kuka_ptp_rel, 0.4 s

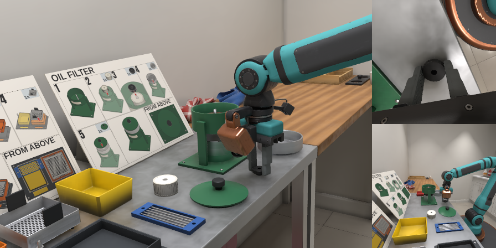R joints 0 -24 133 0 71 -75, 392 0 21, 0 0 -100, -97 26 0, 32. Camera -23 837 401, 58 -77 -27, -81 -58 -6

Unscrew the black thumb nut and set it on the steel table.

PTP_REL {A1 -0.06, A2 0.00, A3 0.11, A4 0.00, A5 -0.11, A6 0.06}
GRIP(0.0)
